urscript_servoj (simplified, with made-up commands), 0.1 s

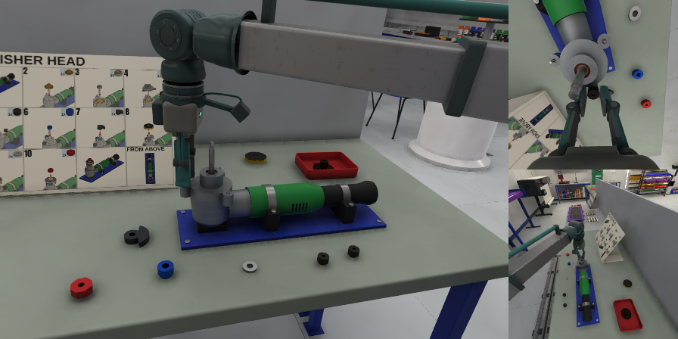R joints 37 91 242 242 0 -91 160, 808 -562 119, 0 0 -100, 28 96 0, 23. Torso joints 687. Base. Camera 846 -5 403, -25 -86 -44, -97 25 7
servoj([0.6380, 1.5926, 0.242, 0.242, 0.0009, -1.5944, 2.7874])
rq_move(194)
set_torso([0.687])
set_base([0.000, 0.000, 0.0000])

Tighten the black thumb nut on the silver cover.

servoj([0.6377, 1.6083, 0.242, 0.242, -0.0003, -1.6104, 2.1769])
